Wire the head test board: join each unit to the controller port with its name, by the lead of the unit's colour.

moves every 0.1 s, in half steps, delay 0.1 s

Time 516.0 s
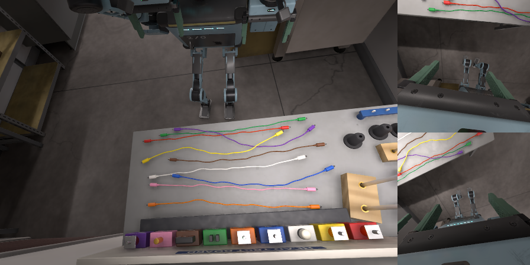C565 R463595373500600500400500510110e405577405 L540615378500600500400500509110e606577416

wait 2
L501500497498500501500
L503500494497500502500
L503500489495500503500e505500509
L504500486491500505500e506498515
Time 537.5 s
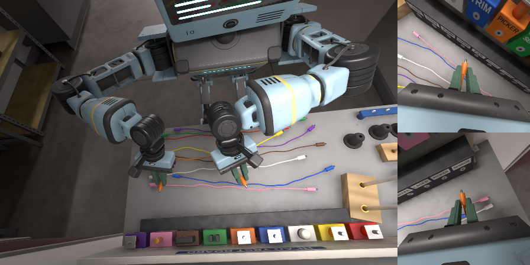C565 R451658275494587451401500513012e388615339 L516643274519586452409497460012e577596329

R530540476500474500500e507510489 L481492467502536499500
R525536472500482500500 L485500462502536499500e504510495
R518534471500492500500 L489504460502534499500
R512528468 L494504453500520500500
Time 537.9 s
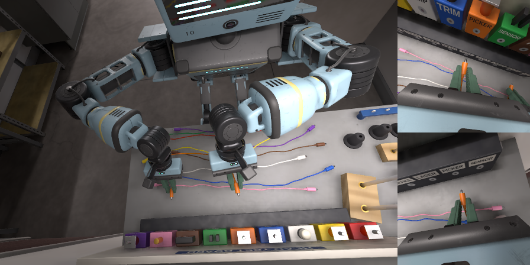C565 R458667269502587450400500494012e391618335 L511640267505586450401499489012e578598328

R504526467 L497510446
R502516476 L497508451
R501508486 L499506466
R500502493 L502502480
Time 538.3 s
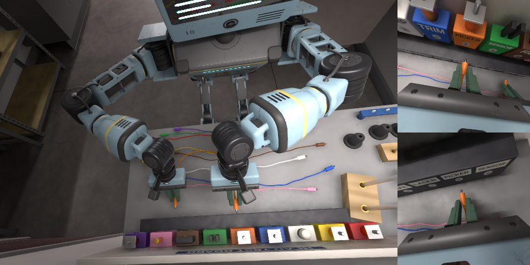C565 R459672264503587450400500494012e394619332 L510642258502586450400499495012e575601326

R501500495 L500500488500502500500
hold
L499500498500500500500
hold
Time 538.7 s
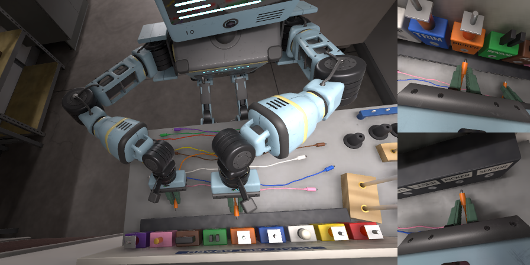C565 R460672262503587450400500494012e394620332 L511642254502586449400499495012e573603325

hold
hold
R500500488 L508500491
R500500477 L514498480
R501500478 L511500480
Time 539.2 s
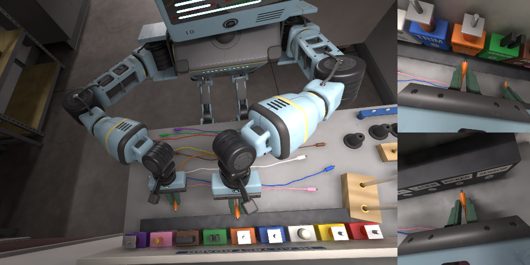C565 R460672261503587450400500494012e395620331 L512642253502586449400499495012e573603325

R500500484 L503500485
R501500486 L501500486
R502500483 L500500484
R502500476 L500502477
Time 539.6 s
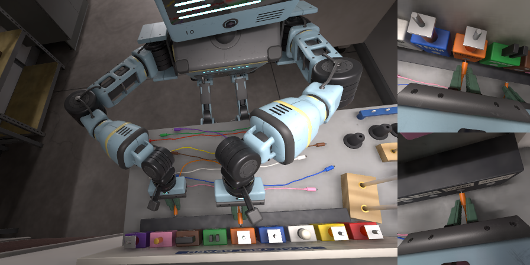C565 R460672257503587450400500494012e397620330 L513642249502586449400499495012e572604325

R500502468 L501500469
R499502475497500499500 L501502474
hold
hold
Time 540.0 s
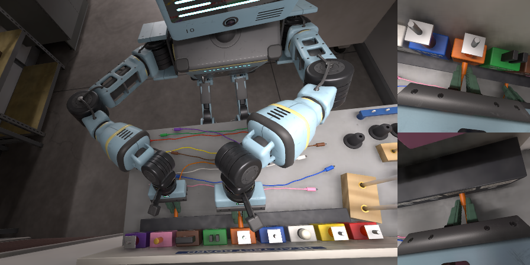C565 R460672255503588452400500494012e399621328 L513642248502587451400500495012e569605324

hold
R498500492 L500500493
R498500501 L499500503
R499500503 L500500504
hold
